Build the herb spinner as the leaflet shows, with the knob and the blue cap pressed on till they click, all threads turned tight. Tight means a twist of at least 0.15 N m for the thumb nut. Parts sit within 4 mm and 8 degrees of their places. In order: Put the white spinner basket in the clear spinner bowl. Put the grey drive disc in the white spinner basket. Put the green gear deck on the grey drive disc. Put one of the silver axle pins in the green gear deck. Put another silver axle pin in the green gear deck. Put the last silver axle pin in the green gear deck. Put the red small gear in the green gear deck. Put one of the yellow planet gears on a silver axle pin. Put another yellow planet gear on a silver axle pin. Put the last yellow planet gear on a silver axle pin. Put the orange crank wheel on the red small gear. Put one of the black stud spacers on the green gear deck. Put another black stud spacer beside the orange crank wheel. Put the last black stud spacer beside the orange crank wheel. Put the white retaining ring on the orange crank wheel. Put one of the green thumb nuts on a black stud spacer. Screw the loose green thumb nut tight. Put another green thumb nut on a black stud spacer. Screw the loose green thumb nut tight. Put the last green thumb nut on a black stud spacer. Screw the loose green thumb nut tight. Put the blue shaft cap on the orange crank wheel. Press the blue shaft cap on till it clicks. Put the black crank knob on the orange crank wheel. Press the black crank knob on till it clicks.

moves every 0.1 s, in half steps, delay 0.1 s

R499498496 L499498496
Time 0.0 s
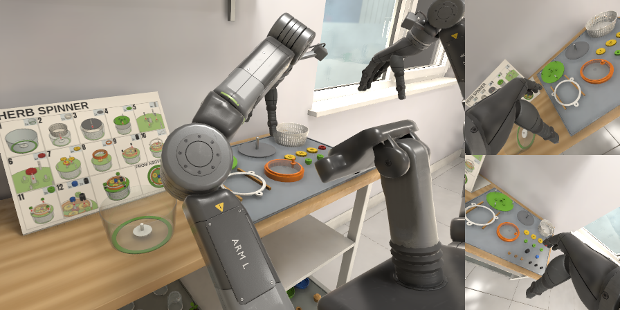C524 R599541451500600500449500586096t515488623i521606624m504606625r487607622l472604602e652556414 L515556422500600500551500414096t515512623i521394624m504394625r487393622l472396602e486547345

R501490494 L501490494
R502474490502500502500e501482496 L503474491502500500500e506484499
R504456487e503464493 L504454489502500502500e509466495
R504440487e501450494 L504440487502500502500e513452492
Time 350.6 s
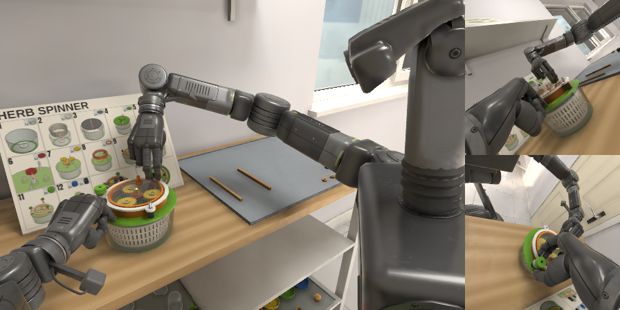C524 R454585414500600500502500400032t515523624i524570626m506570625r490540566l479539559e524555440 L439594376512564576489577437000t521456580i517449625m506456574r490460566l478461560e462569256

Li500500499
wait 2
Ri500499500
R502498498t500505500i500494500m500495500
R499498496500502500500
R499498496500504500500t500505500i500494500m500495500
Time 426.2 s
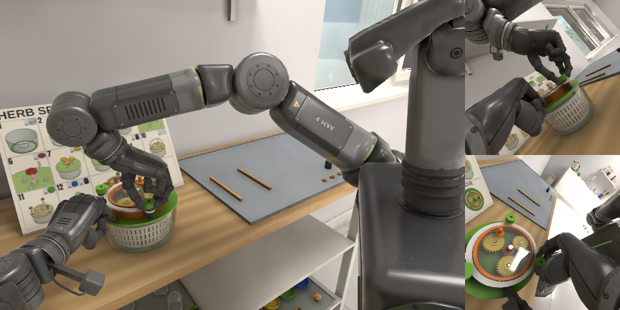C524 R458585380500600501586500551015t515531624i524562625m505560625r490543556l478542551e510526384 L439594375512564576490577437000t521456580i517449625m506456574r490460566l478461560e462570256

Rt502523491i498485495 Li500502499
Rt501514496i499491497m500494498 Li500502499
R502496502500496500500t500502500i499498500m499499500
R502498502500488500500t500499500i499501500m499500500e501500506
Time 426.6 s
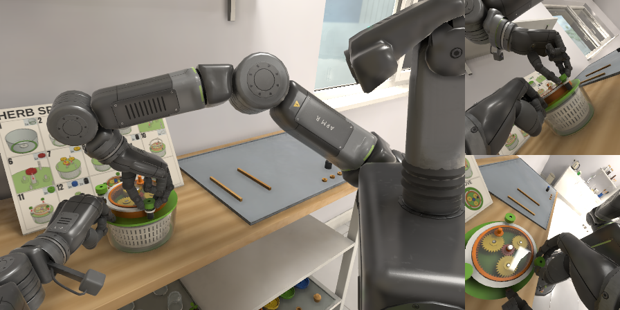C524 R458585380500600500586500551015t515531624i525562626m507560625r490543556l478542551e510526385 L439594375512564576490577437000t521456580i517449625m506456574r490460566l478461560e462570256

R502498502500468500500t500499500i499501500m500501500e503496518
R502500502500444500500t500499499i500501499m500502499e507492533
R502500502500416500500t500498499i500502499m500503499e513492557
R502498502500396500500t500494500i500507500m500508500r500498502l500499502e516496578
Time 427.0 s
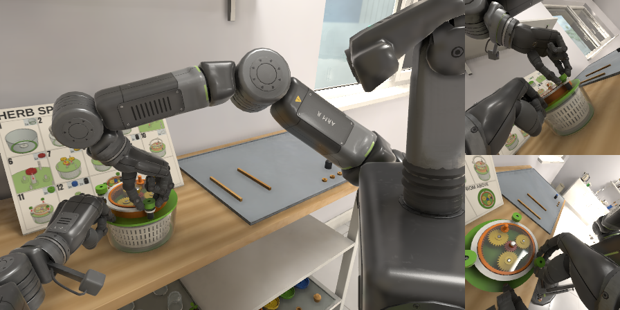C524 R458585380500600500569500573020t516528624i524565625m506563625r490543556l478542551e512524391 L439594375512564576490577437000t521456580i517449625m506456574r490460566l478461560e462570256

R500496502500388500500t499494500i500505500m501509500r500499504l501498503 Li500503499
R500496502500386502500t499497500m501505500r500498507l501498506
R502498500500386502500m500501500l500499504e540484577
R504496501500384500500m500499500r500500503l500500502
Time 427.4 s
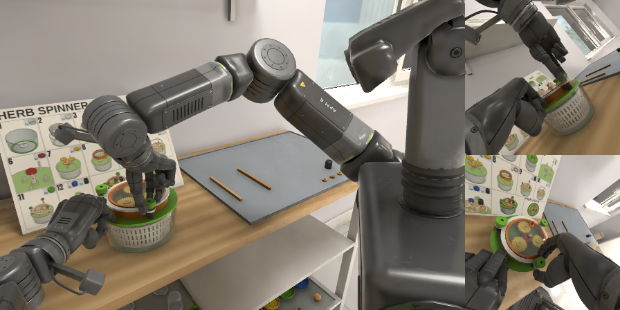C524 R458585381500600500508500600032t515523624i524570625m506571625r490542560l479540555e517522403 L439594375512564576490577437000t521456580i517449625m506456574r490460566l478461560e462570256

R502498502500386500500r500500502l500500502
R502498502500388500500r500500502
R502500502500386500500r500500502e549524594
R502500502500386500500r500500502l501500501 Li500503498
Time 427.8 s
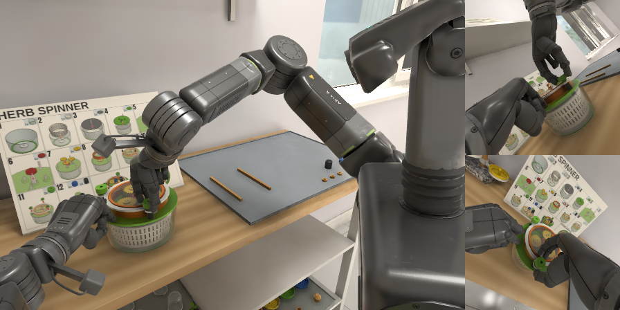C524 R458585380500600500427500568032t515523624i524570625m506570625r490541564l478539558e528524426 L439594375512564576490577437000t521456580i517449625m506456574r490460566l478461560e462570256

R502498502500386500500r500499501
R502498502500390500500r500499501e539560581
R502498502500392500500l500500501
R502500502498398500500
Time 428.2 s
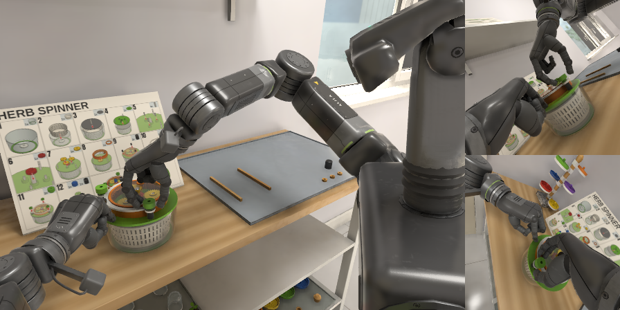C524 R458585380500600501400500497032t515523624i524570625m506570625r490540566l479539559e536534442 L439594376512564576490577437000t521456580i517450625m506456574r490460566l478461560e462570256

R500500502498402500500e496582539
R500500502500404500500e477588522
R500500502500402500500
R500500500500396500500 Li500502499
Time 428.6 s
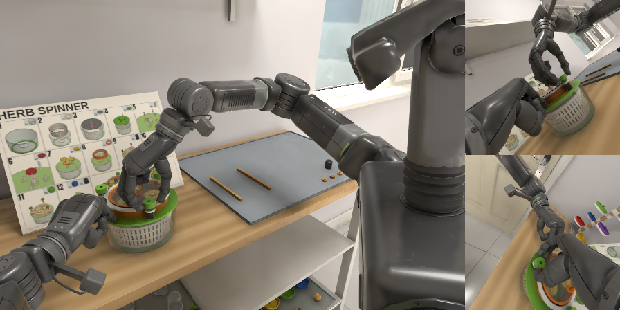C524 R458585381500600500419500441032t515523624i524570625m506570625r490540566l479539560e535546447 L439594376512564576489577437000t521456580i517450625m506456574r490460566l478461560e462570256

R500498498500390500500
R502498498500384500500
R502500500500384500500e424518431 Li500501499
R502500500500384500500 Li500501499
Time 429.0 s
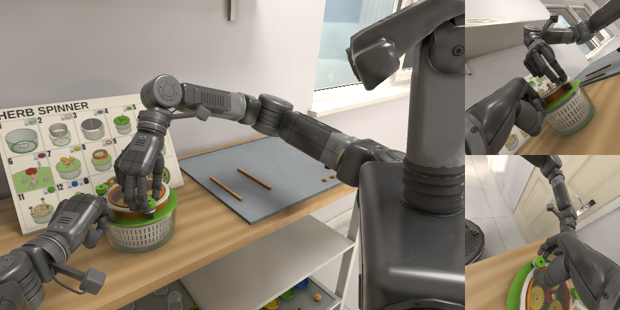C524 R458585381500600500480500402032t515523624i524570625m506570625r490540566l479539560e524557441 L439594376512564576490577437000t521456580i517450625m506456574r490460566l478461560e462570256

R502498500502388502500 Li500501499
R502498498502396502500e439484406 Li500501499
R502500498502408500500e458454411 Li500501499
R502498500504428499500e478434424
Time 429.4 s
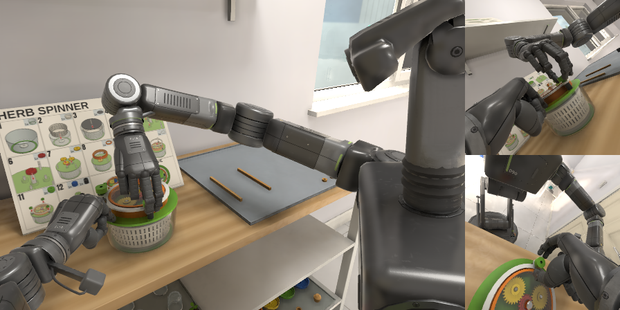C524 R458585380500600499554499416032t515523624i524570625m506570625r490540566l479539560e510557425 L439594375512564576490577437000t521456580i517450625m506456574r490460566l478461560e462570256

R502496502502448502500e492424438
R502498502502458502500e498424438
R503498504500470500500e501440441 L502506502e499500506
R502496502500484500500
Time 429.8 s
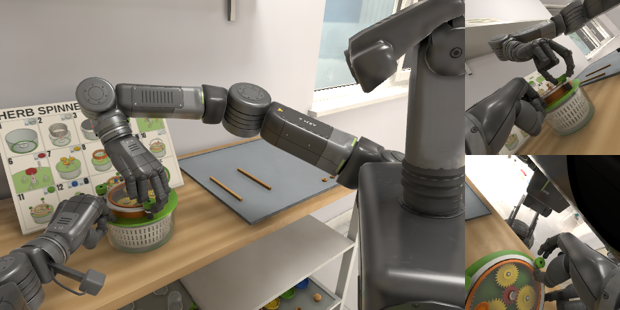C524 R458585380500600500585500447032t515523624i524570625m506570625r490540566l479539560e508540408 L439594375512564576489577437000t521456580i517450625m506456574r490460566l478461560e462569256

Li500501499
L502508502
hold
Li500501499
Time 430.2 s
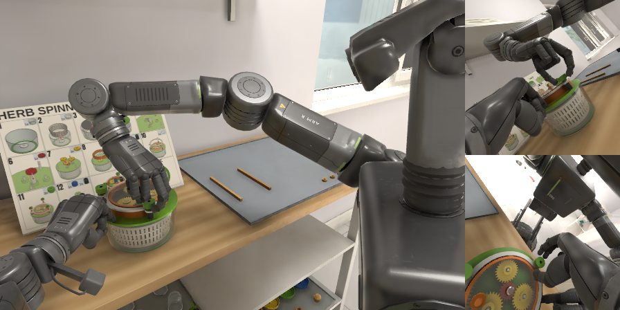C524 R458585380500600500587500451032t515523624i524570625m506570625r490540566l479539560e508539407 L439594375512564576489577437000t521456580i517449625m506456574r490460566l478461560e462569256

Li500501499
Li500501499
hold
Rt500501500i500498500m500498500
R502498502t500504500i500495500m500495500
hold
R502498502500502500500t500503500i500495500m500495500
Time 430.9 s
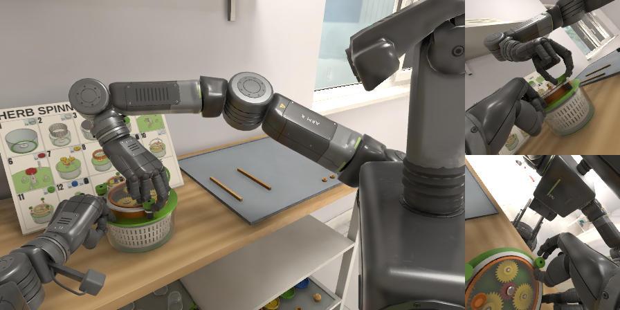C524 R458585380500600500587500451026t515526624i524566625m506567625r490540566l479539560e508539407 L439594375512564576489577437000t521456580i517449625m506456574r490460566l478461560e462569256

R502498502500506500500t500503500i500495500m500495500
R502498502500510500500i500495500m500495500
R502498502500514500500t500503500i500499500m500495500e500510514
R502498502500528500500t501508498i499496498m500496498r500500499l500500499e507516533
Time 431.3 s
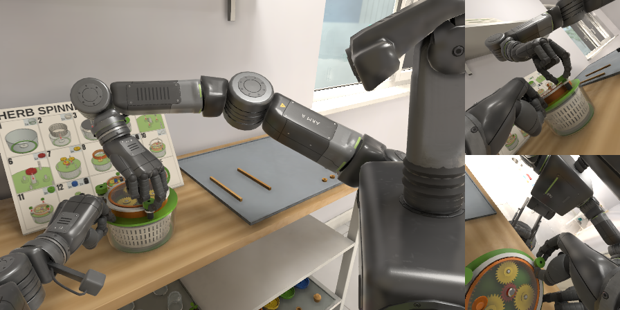C524 R458585380500600500584500445019t515528624i524562626m506562626r490540566l479539560e508540409 L439594375512564576489577437000t521456580i517449625m506456574r490460566l478461560e462569256

R502500502500546500500t502520494i498490496m499491495r500500497l500500497e514518552
R503500504500572502500t504530488i497485494m499486492l501500497e531520580 Li500502499e499502504
R502498502500594502500t504528489m499486493r500500497e546526600 Li500502499e499500504
R502496502498608502500t504528489i498485495m499486494r500500497l501501498e559526606 Li500502499
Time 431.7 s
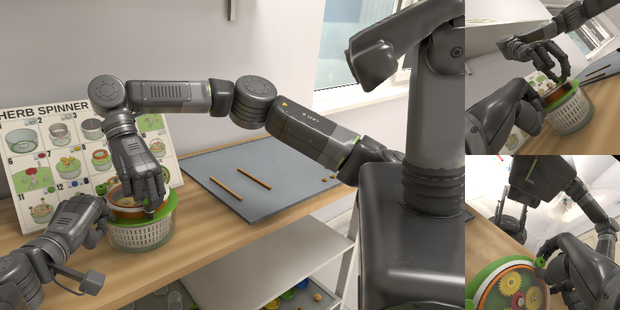C524 R458585381500600501551501414016t515530623i523561625m506561625r490540563l479539557e514543424 L439594375512564576490577437000t521456580i517449625m506456574r490460566l478461560e462569256

R500496502498612500500r500500497l501500498 Li500502499
R500496502498614500500r500500497l500500498 Li500502499
R502498502498612502500t503527489m500485493r500500497l500500498e578464559 Li500502499
R502498500498612502500
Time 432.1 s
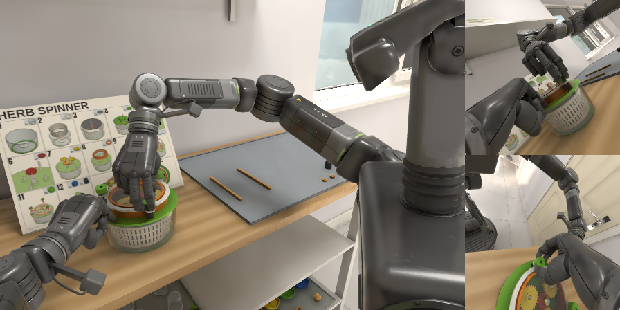C524 R458585381500600501476501403015t514531623i525560625m505561625r490540559l479540554e529542440 L439594375512564576490577437000t521456580i517449625m506456574r490460566l478461560e462569256

R502496500500612502500r500501498l500501498e573424513
R502496500500606500500e560408485
R502496500498598500500
R502496498498594500500t506527489r499501499l500501499e537386425
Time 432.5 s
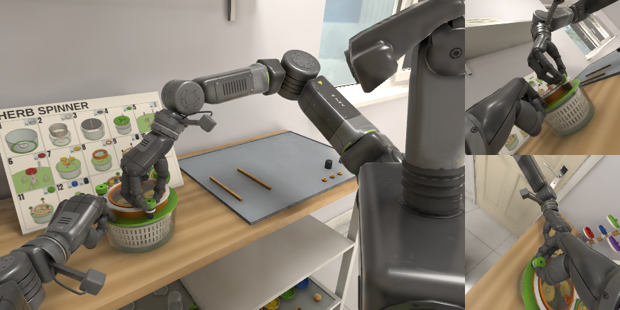C524 R458585381500600501417501444014t513531623i525560625m505561625r490541558l479541552e541525438 L439594375512564576490577437000t521456580i517449625m506456574r490460566l478461560e462569256

R502498498500592500500
R502498498500594500500
R500496500500600500500r500501499l500500499
R500496500500604500500e486452387 Li500501499
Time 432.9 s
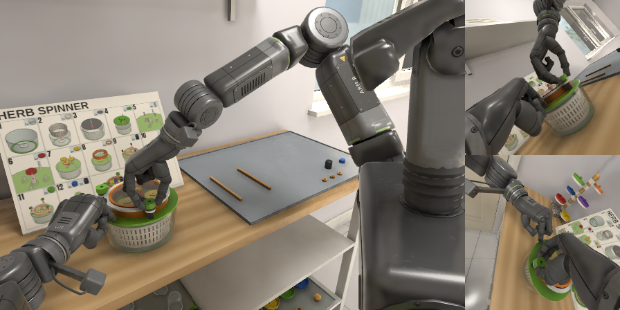C524 R458585381500600500400500506014t513531623i525560625m505561625r490542557l478542551e546504415 L439594375512564576490577437000t521456580i517450625m506456574r490460566l478461560e462569257

R500498500502610500500e463492429
R500498500500614502500e439520461
R500496500500614502500e423538476 Li500502499
R500496500500614500500e413556485
